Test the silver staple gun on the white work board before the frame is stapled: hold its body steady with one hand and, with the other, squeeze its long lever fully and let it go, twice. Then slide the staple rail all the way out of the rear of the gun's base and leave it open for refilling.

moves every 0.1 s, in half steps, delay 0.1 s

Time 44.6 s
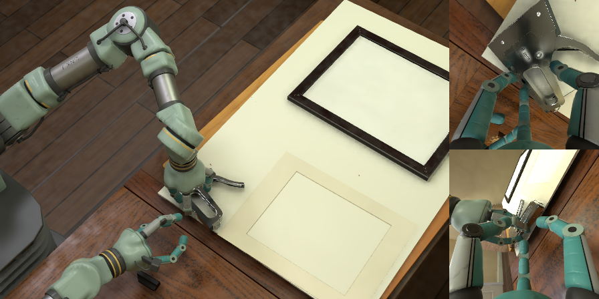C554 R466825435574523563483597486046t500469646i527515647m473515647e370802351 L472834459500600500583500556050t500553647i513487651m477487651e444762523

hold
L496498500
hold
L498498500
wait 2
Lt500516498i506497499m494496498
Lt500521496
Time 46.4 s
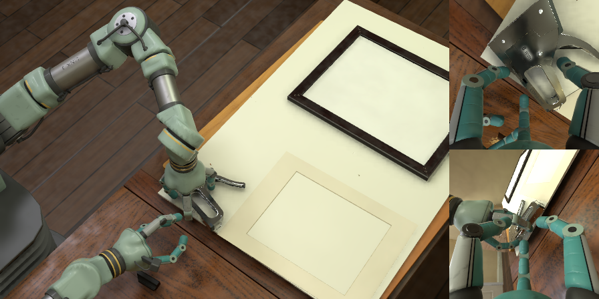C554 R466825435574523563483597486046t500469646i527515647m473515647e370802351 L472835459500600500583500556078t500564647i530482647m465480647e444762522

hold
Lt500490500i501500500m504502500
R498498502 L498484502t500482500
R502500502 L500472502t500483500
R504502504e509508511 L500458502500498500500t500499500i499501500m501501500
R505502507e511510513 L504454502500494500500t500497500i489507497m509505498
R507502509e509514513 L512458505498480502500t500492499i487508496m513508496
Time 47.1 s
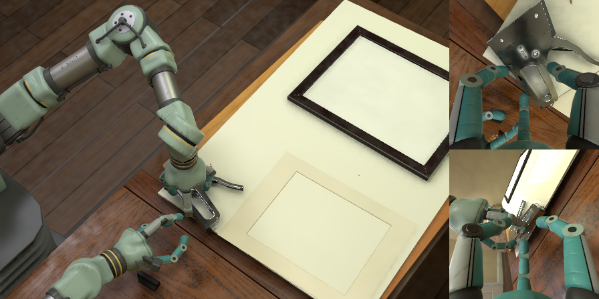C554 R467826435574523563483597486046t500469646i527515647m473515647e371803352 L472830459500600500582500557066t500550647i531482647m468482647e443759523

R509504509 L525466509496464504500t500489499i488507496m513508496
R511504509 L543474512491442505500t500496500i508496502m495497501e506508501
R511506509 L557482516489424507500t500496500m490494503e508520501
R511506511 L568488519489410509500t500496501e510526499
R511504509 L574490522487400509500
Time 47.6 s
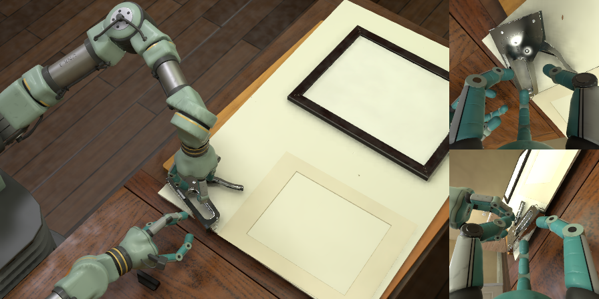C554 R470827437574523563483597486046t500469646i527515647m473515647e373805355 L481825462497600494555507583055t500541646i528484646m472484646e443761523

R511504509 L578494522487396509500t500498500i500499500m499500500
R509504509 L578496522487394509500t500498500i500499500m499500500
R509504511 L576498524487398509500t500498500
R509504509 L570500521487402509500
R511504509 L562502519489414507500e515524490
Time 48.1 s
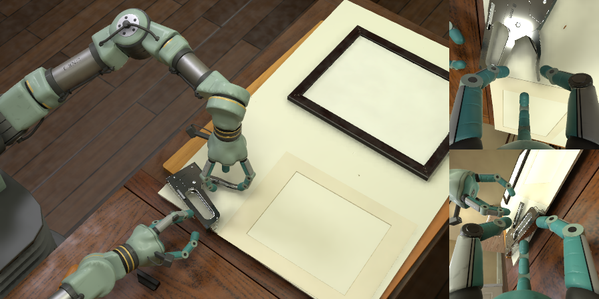C554 R473829440574523563483597486046t500469646i527515647m473515647e375806358 L498824466499598482480517596056t500537647i530482647m469482646e445765523

R511506509 L551508515491428505500
R509506511 L535516512494448503500
R509506509 L521524508496468502500
R507504509 L508530503498484500500
R507502507 L502532500
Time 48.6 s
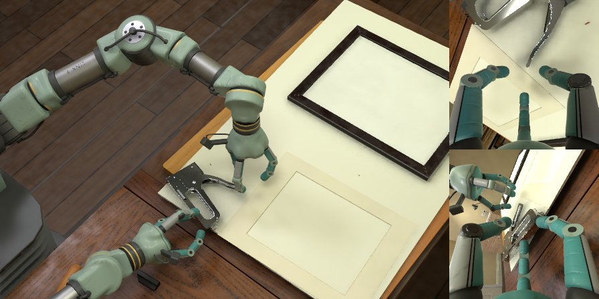C554 R476831442574523563483597486046t500469646i527515647m473515647e377806361 L508828469504597477440520577056t500536647i531482647m469482646e447769522

R504500504 L498534500
R502500504 L496530500
R500498502 L496518500
hold
hold
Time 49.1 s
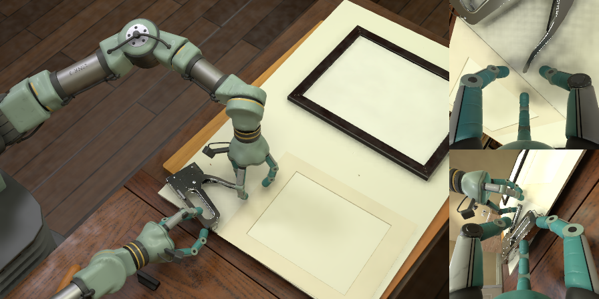C554 R477831442574523563483597486046t500469646i527515647m473515647e378806363 L508835469504597477439521577056t500536647i531482647m469482646e448771523

Rt500509500
Rt500508503
Rt500508502
Rt500510501
Rt500514498
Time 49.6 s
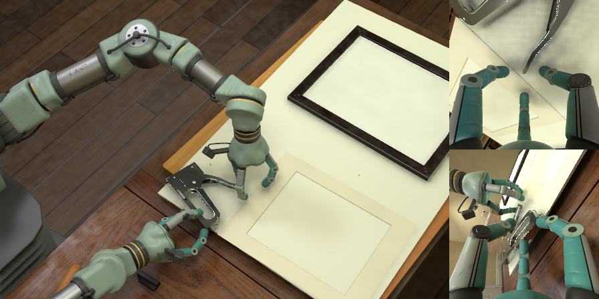C554 R477831443574523563483597486039t500479648i527516647m473515647e378806363 L508835469504597478439520577056t500536647i531482647m469482646e448771523

Rt500514497
Rt500512496 Lt500501500
Rt500507498
hold
hold
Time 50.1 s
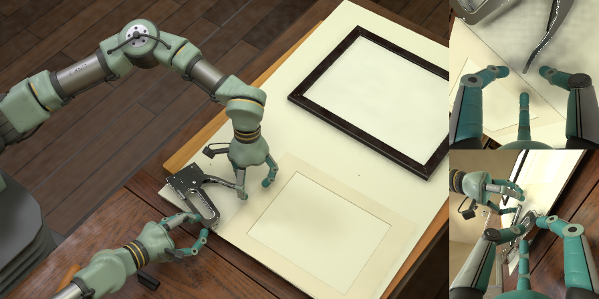C554 R477831443574523563483597486028t500495645i527516647m473515647e378806363 L508835469504597478439520577056t500536646i531482647m469482646e448771523

hold
hold
R490508503500504500500 L495496485498504500500
R488516503500510500500 L495494475498508500500
R490516503 L491494473500508500500
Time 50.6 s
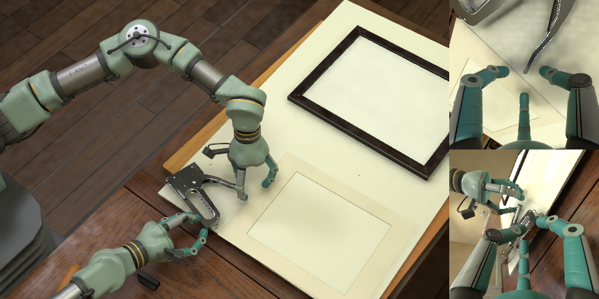C554 R476833443576523561482597486028t500495645i527515647m473515647e377810362 L508835467504597477441521578056t500536646i531482647m469482646e448771522

R498506502 L488494481
R502498504 L484494484
R503496508 L482494482
R501496506 L482496476
R501496508 L481496468t500499500
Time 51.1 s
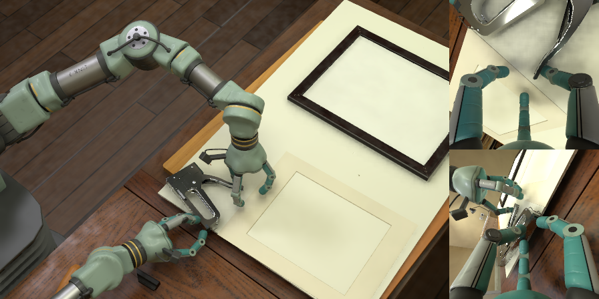C554 R477834443577523559482597486028t500496645i527516646m473515646e377814363 L506834463504597477442520579057t500538647i531482647m469482646e448770520

R501496508 L482496462498500500500t500498500
R503494510 L480496460t500497500
R505494515m497500501 L478496460
L474496459t500496499e508504481
R506496519m498499502 L472496457t500495499
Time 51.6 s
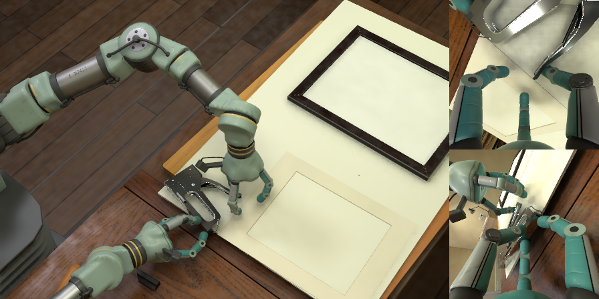C554 R477834443577524559481597486029t500496645i529516646m475516645e377813363 L505834457505597478444521580057t500539647i531482647m469482646e449769518

R508494521m498499502 L471498455
L469496455t500494499
R510494523 L466496456
R509496525 L466496458
L466496460t500494499
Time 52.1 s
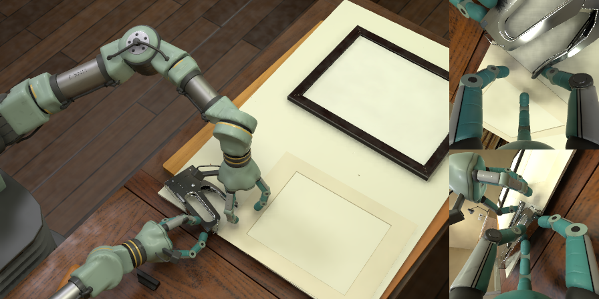C554 R477834443577525558480597485029t500496645i529517645m476517644e377812363 L503834452506597478445521581057t500537647i531482647m469482646e450769515

R511496527 L464496460t500494499
L464496462t500493499
L465496466
hold
Lt500493499
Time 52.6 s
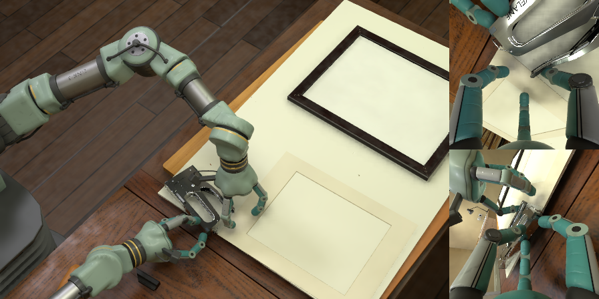C554 R477834442577525558480597485029t500496645i530517645m476517644e377812363 L501834450506598479446521582056t500537647i531482647m469482646e450768514

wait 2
R513496529 L471496471t500492499
L469496465
L468496462
R515496532 L468496462
L467496464
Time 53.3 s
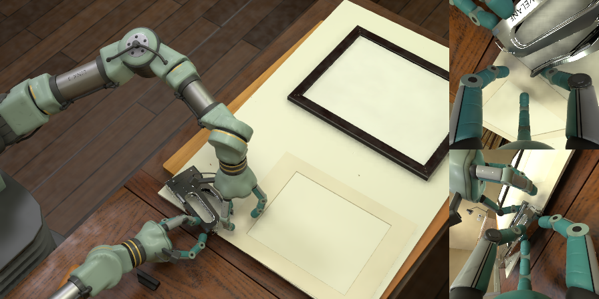C554 R477834442578525558480597485030t500496645i530518644m476517644e377812363 L501834448506598479447521582056t500537647i531482647m469482646e450768512

L465496464
L465496466t500491499
L465496466
L465494466t500491498
L465496466
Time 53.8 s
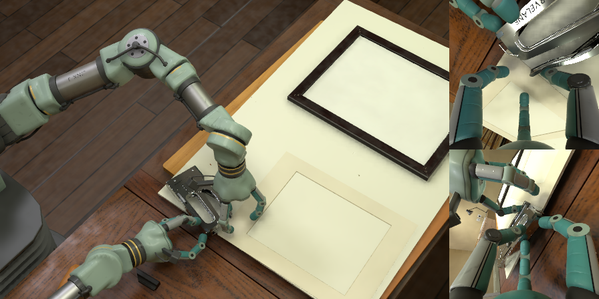C554 R477834442578525557480597485030t500496645i530518644m475517644e377812363 L501834447507598479447521582056t500537647i531482647m469482646e450767511

L463496466
hold
L472494477
L470494475t500495499
hold
hold
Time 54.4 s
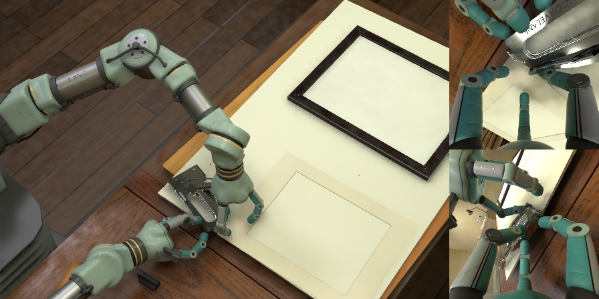C554 R477834443578525557480597485030t500496645i529518644m475517645e378813364 L499834445506597479446521582055t500534646i531482647m469482646e450767511

Lt500496499
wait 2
R509496529 L483494488t500496499
L494496501t500497499
R507496525 L504496517
R504496521 L511494529
